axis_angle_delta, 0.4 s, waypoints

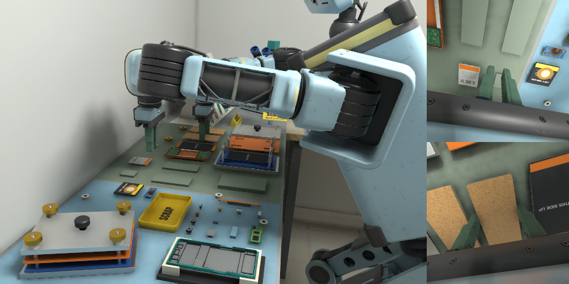R 615 -182 781, 0 0 -100, -28 96 0, 63. L 594 159 850, 0 0 -100, -29 96 0, 14. Base. Camera -13 914 1221, 44 -83 -35, -87 -48 3

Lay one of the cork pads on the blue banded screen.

right position: -2.1 1.0 4.8; gripper: 5.7
left position: 0.0 0.0 0.8
